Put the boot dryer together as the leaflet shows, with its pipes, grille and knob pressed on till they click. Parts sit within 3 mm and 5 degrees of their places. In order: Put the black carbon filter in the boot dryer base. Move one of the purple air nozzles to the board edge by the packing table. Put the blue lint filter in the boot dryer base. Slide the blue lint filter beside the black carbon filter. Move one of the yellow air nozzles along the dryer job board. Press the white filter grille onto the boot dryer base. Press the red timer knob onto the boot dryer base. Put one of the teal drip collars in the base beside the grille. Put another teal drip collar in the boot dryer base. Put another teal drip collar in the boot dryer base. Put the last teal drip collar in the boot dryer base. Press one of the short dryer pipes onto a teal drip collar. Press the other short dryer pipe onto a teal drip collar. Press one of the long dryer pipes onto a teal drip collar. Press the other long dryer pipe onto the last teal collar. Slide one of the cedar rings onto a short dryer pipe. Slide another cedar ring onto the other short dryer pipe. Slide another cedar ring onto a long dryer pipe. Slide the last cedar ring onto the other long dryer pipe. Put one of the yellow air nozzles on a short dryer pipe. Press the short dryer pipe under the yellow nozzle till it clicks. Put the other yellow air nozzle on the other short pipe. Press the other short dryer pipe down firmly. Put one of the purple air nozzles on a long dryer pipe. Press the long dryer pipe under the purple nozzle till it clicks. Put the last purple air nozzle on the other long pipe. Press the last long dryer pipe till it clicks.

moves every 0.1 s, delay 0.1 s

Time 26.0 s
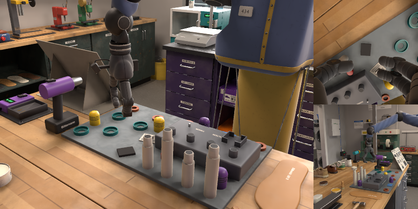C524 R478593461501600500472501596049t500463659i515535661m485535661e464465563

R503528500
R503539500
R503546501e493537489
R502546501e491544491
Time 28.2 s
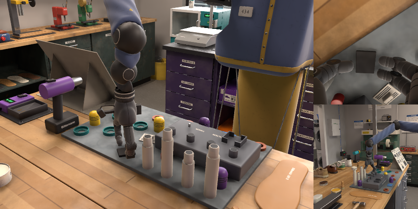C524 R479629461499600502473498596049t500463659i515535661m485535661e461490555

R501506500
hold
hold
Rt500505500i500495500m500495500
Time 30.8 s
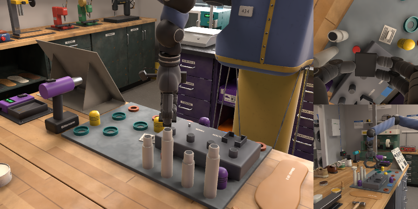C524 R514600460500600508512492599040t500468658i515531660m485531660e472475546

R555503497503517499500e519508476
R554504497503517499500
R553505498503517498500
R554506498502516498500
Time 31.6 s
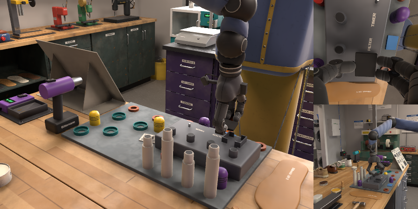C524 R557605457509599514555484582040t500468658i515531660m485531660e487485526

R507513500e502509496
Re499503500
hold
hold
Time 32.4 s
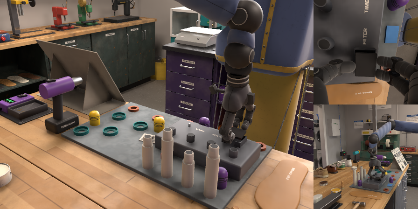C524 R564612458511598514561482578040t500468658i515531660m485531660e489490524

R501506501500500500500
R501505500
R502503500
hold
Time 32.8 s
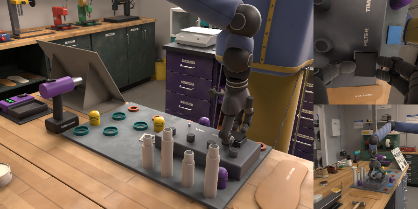C524 R564615458511598514560482578040t500468658i515531660m485531660e488492524

hold
hold
Rt500501500
Rt500499500i500499500m500499500
Rt500498500i500502500m500502500
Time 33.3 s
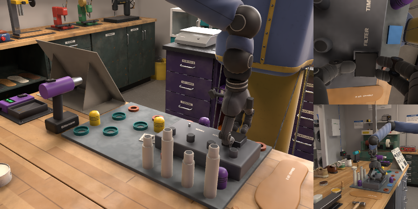C524 R564615458511598514560482578041t500468658i515531660m485531660e488493524

Rt500497500i500503500m500503500
Rt500497501i500504502m500505502
Rt500497501m500503501
Rt500498501i500502501m500502501
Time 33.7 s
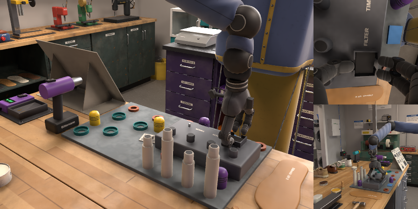C524 R564615458511598514560482578046t500465659i515533660m485534660e488493524

Rt500499501
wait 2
R501486501t500501499m500499500
R500474503500502501500t500502499i500499500
R497474510499508501500t500501500
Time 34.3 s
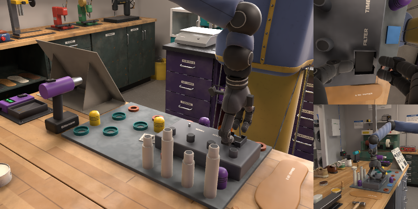C524 R564613458511598514560482578049t500463660i515535661m485535661e488491524

R495481518498514501500t500501500
R492490523498517502500e476499522
R491497524499518502500e480502519
R492501523499519502500
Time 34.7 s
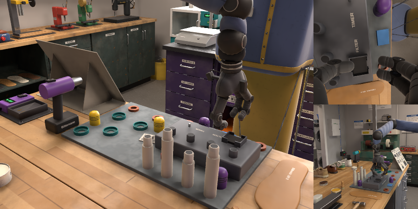C524 R561605466511599508576486564047t500465659i515534661m485534661e481488532

R492501523499519502500
R492501524499518503500e487490517
R492500524499518503500e491482516
R493499523500518503500e488491516
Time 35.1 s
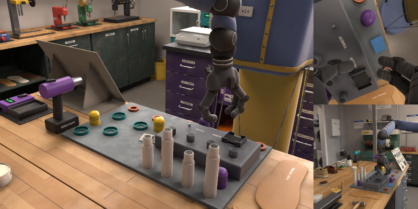C524 R556606475509600503591491540047t500465659i515534661m485534661e473487540

R493501523500518502500e486502516
R491501523500519502500
R491501523500518503500
R492501523500518503500
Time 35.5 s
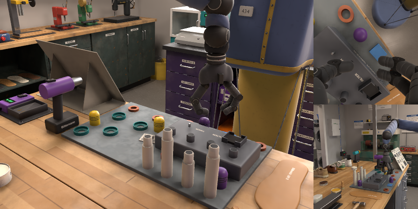C524 R552607486506600501599494513047t500465659i515534661m485534661e468485547

R493501523500518503500
R493502523501518503500e491500512
R493504522501517503500e497491508
R495512516501512502500e501490503
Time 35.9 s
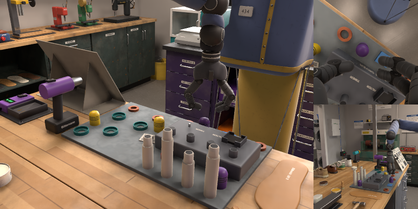C524 R549608494502600499599498489047t500465659i515534661m485534661e464486552

R499518508501506501500e501500498
R500514503
hold
hold
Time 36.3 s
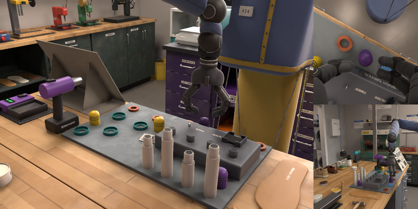C524 R547614499500600500597500477047t500465659i515534661m485534661e464484552

hold
hold
hold
hold
hold
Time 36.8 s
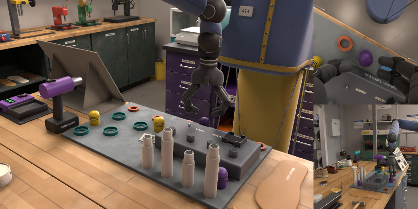C524 R547614499500600500597500477047t500465659i515534661m485534661e464484552

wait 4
R501508500500501501500
R501518500499501501500
R501526500
R501530500
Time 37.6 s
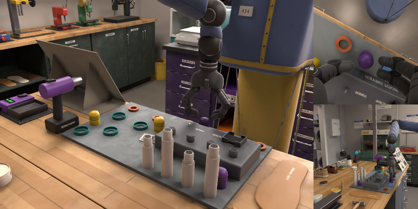C524 R547618499500600500597500476047t500465659i515534661m485534661e465487551

R501525501e498519497
R501515500e500510498
R502506501
R502501501500500500500
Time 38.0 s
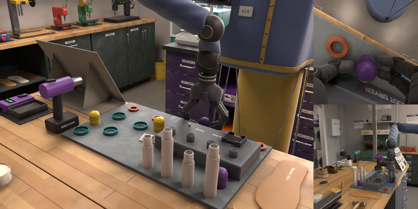C524 R546629499500600500597500476047t500465659i515534661m485534661e465495548

hold
hold
hold
hold
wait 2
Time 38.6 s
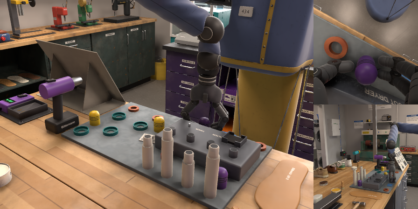C524 R547629499500600500597500476047t500465659i515534661m485534661e465495548

Rt500505499i500494499m500494499
Rt500510499i500489499m500489499
Rt500510500
Rt500502499i500498499m500498499
Rt500506496i500495497m500494497
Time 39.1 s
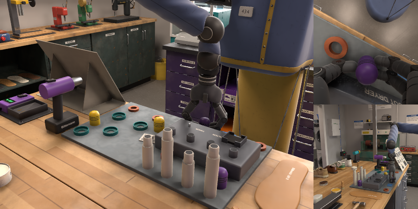C524 R547629499500600500597500476031t500472659i515526661m485527661e465495548

Rt500513492i500489494m500488494
Rt500517491i500486493m500485493
Rt500515493i500487494
Rt500517493i500485494m500484493
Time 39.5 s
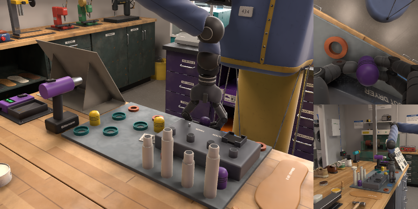C524 R547629499500600500597500476029t500474657i515525659m485526660e465495548

hold
hold
Ri500484493
hold
R501493500
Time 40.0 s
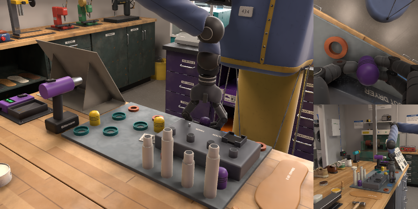C524 R547629499500600500597500476029t500475657i515526660m485527660e465495548

R501480500
R498466498
R490456495e494470518
R479457491e490470525
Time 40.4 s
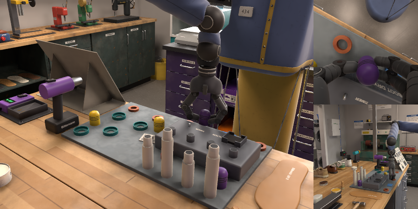C524 R545619498500600499597500476029t500475657i515526660m485527660e464490551

R466467487500500499500e488478529
R456480483
R450491480
R449498479500500499500
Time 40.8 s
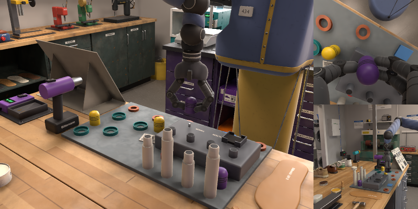C524 R529607492501600499597499477029t500475657i515526660m485527660e459480562

R450500480e490504517
R450500481e493501513
R450499480e494504510
R450500481500500500500e494505509
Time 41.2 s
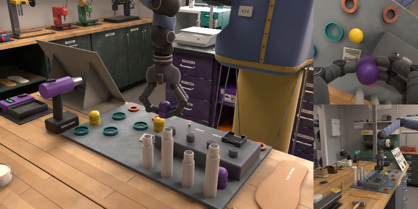C524 R509607484503600500597497477029t500475657i515526660m485527660e455480570

R449501480e496504506
R449502480499500500500e498505502
R452506480e498508499
R455514482e499514494
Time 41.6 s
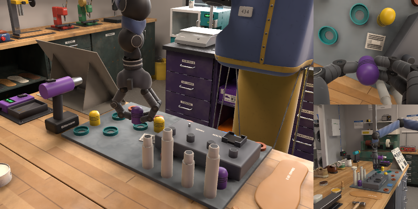C524 R487608476504600500597496477029t500475657i515525660m485527660e453482573

R464528486499500500500e500522489
R476536490
R488534495
R498524499
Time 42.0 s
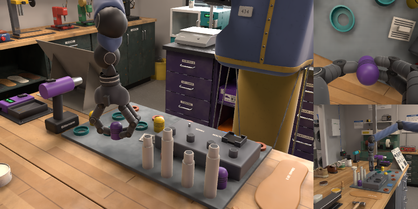C524 R469621469506600499597494477029t500475657i515525660m485527660e453489569

R502511501
hold
hold
Rt500516493m500483492
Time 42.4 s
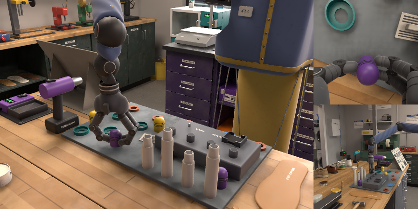C524 R469626469505600499597495477029t500475657i515525660m485527660e452494569

R501501500500500501500
R502505500499500502500
R502508500
R502507500
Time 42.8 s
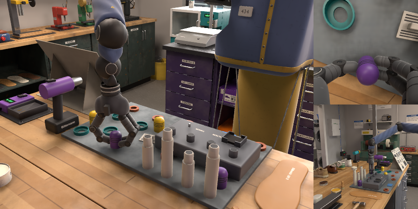C524 R469628469503600498597496477029t500475657i515525660m485527660e452494568

R501504500
hold
R501500501
hold
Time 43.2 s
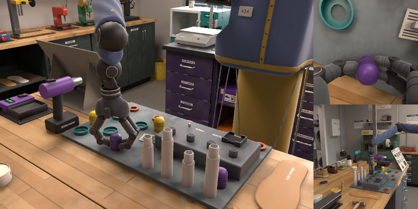C524 R469629469503600498597497477029t500475657i515525660m485526660e452496568

hold
Rt500509497i500491496m500490496
Rt500501500i500499500m500499500
Rt500499500i500501500m500501500
Rt500497500i500503500m500503500
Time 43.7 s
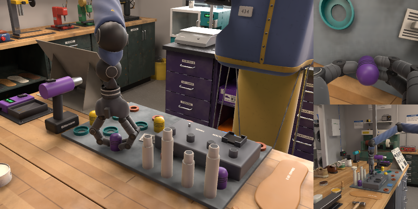C524 R469629469503600498597496477030t500474657i515526660m485527660e452496568

Rt500496500i500504500m500504500
Rt500495501i500505500m500505500
Rt500495501m500503500
hold
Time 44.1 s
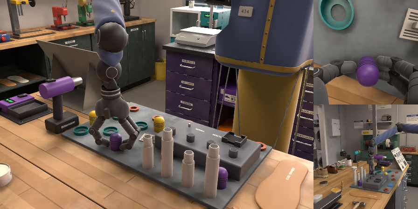C524 R469630469503600498597497477040t500469658i515530660m485532660e452496568

hold
hold
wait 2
R502486500t500496503i500506504m500505504
R502472500t500495503e501485503
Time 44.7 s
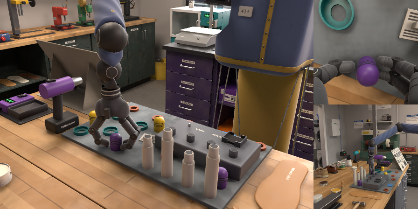C524 R469629469503600498597497477043t500466659i515532660m485533661e452496568

R505458501t500496503e502476505
R511452502500501500500e502474507
R523454504500503500500e503478505
R535463506501504500500e504483501
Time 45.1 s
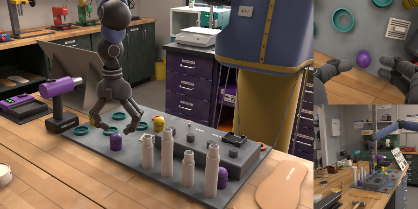C524 R472612469503600497597497476053t500462662i515537664m485537664e452486572

R545478508501505500500e504491497
R551491508501506500500e504497493
R555498509501506500500e505503488
R555500510501506500500e505504487
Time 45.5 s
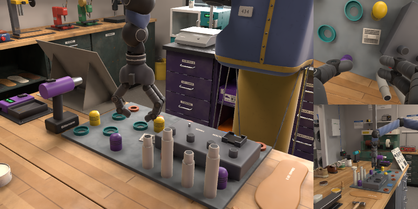C524 R491604473502600497595497468053t500462662i515538664m485537664e454480572

R554501510501506500500e506504486
R555501511501506499500e508505483
R555501510500506499500e509505482
R554501510500506500500e510504480
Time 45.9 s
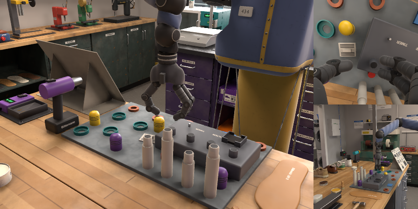C524 R514605477501600498591498459053t500462662i515538664m485537664e457481565

R555501510501505500500e513506476
R555501510501506499500e514505476
R553502510501506499500
R553501510500506500500
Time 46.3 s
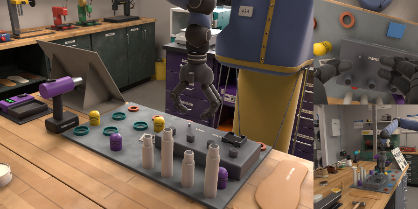C524 R538606481501600498587498451053t500462662i515538664m485537664e463482554

R553506510500506500500
R551512510501505499500e522512470
R542525508501504499500
R531535506500503500500
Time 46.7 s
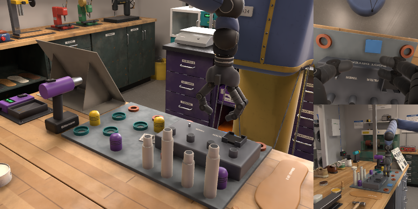C524 R559610485501600499583499444053t500462662i515538664m485537664e472485541

R518535503500502500500
R508527502
R503515502
hold
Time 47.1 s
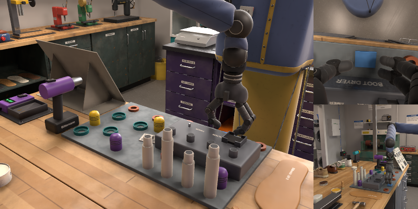C524 R566624487501600499581499442053t500462662i515538664m485537664e477496533

hold
hold
R501506500
R501514500500500499500e499510500
